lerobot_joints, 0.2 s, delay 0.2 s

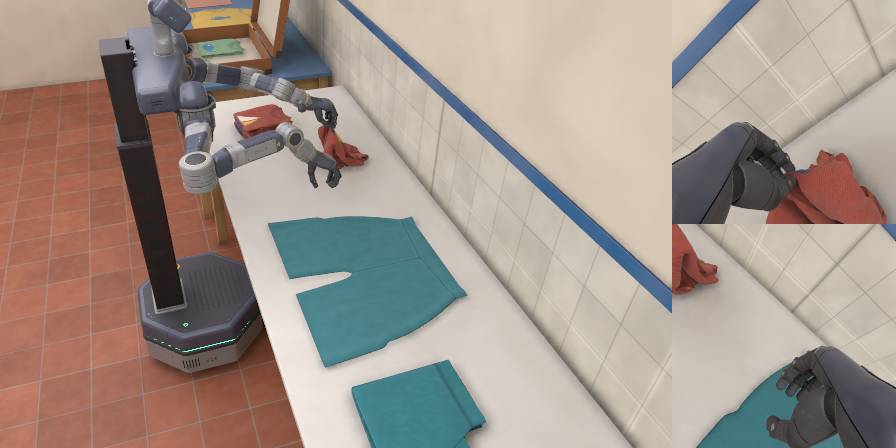R joints 94 89 -88 109 83 -56 12, 437 -383 163, 0 0 -100, 100 10 0, 31, tips 15 24 124, 21 70 125, 4 70 125, -13 70 122, -27 72 110. L joints 10 69 -76 89 16 -85 71, 585 -26 162, 30 0 -95, -95 0 -30, 0, tips 17 -44 123, 21 -58 126, 3 -54 125, -12 -49 122, -28 -51 109. Torso joints 542. Base. Camera -56 -1881 1226, 27 74 -62, 94 -33 1
{"right_j1.pos": 93.9, "right_j2.pos": 89.4, "right_j3.pos": -87.6, "right_j4.pos": 109.5, "right_j5.pos": 83.1, "right_j6.pos": -56.0, "right_j7.pos": 12.0, "right_grip.pos": 33, "right_thumb_x.pos": 14.6, "right_thumb_y.pos": 23.7, "right_thumb_z.pos": 124.4, "right_index_x.pos": 21.1, "right_index_y.pos": 69.9, "right_index_z.pos": 125.5, "right_middle_x.pos": 4.0, "right_middle_y.pos": 70.0, "right_middle_z.pos": 125.2, "right_ring_x.pos": -12.7, "right_ring_y.pos": 70.4, "right_ring_z.pos": 121.5, "right_little_x.pos": -27.1, "right_little_y.pos": 71.8, "right_little_z.pos": 109.5, "left_j1.pos": 9.6, "left_j2.pos": 69.1, "left_j3.pos": -75.8, "left_j4.pos": 89.3, "left_j5.pos": 16.1, "left_j6.pos": -85.1, "left_j7.pos": 70.6, "left_grip.pos": 0, "left_thumb_x.pos": 16.8, "left_thumb_y.pos": -44.1, "left_thumb_z.pos": 122.7, "left_index_x.pos": 21.2, "left_index_y.pos": -58.2, "left_index_z.pos": 126.1, "left_middle_x.pos": 3.4, "left_middle_y.pos": -53.7, "left_middle_z.pos": 125.5, "left_ring_x.pos": -12.4, "left_ring_y.pos": -48.9, "left_ring_z.pos": 121.6, "left_little_x.pos": -28.0, "left_little_y.pos": -51.4, "left_little_z.pos": 108.8, "t1.pos": 542.3, "forward.pos": 0.0, "left.pos": 0.0, "turn_left.pos": 0.0}

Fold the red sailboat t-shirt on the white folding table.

{"right_j1.pos": 93.9, "right_j2.pos": 89.4, "right_j3.pos": -87.7, "right_j4.pos": 109.5, "right_j5.pos": 83.0, "right_j6.pos": -56.0, "right_j7.pos": 12.0, "right_grip.pos": 33, "right_thumb_x.pos": 14.7, "right_thumb_y.pos": 23.4, "right_thumb_z.pos": 124.4, "right_index_x.pos": 21.1, "right_index_y.pos": 70.0, "right_index_z.pos": 125.5, "right_middle_x.pos": 4.0, "right_middle_y.pos": 70.1, "right_middle_z.pos": 125.2, "right_ring_x.pos": -12.6, "right_ring_y.pos": 70.1, "right_ring_z.pos": 121.5, "right_little_x.pos": -27.0, "right_little_y.pos": 72.0, "right_little_z.pos": 109.5, "left_j1.pos": 11.8, "left_j2.pos": 64.2, "left_j3.pos": -82.7, "left_j4.pos": 96.7, "left_j5.pos": 7.2, "left_j6.pos": -87.4, "left_j7.pos": 77.1, "left_grip.pos": 0, "left_thumb_x.pos": 17.7, "left_thumb_y.pos": -60.2, "left_thumb_z.pos": 115.5, "left_index_x.pos": 20.1, "left_index_y.pos": -44.3, "left_index_z.pos": 120.9, "left_middle_x.pos": 4.1, "left_middle_y.pos": -48.4, "left_middle_z.pos": 122.9, "left_ring_x.pos": -12.4, "left_ring_y.pos": -48.9, "left_ring_z.pos": 121.6, "left_little_x.pos": -28.0, "left_little_y.pos": -51.3, "left_little_z.pos": 108.8, "t1.pos": 542.9, "forward.pos": -0.2, "left.pos": 0.0, "turn_left.pos": 0.0}
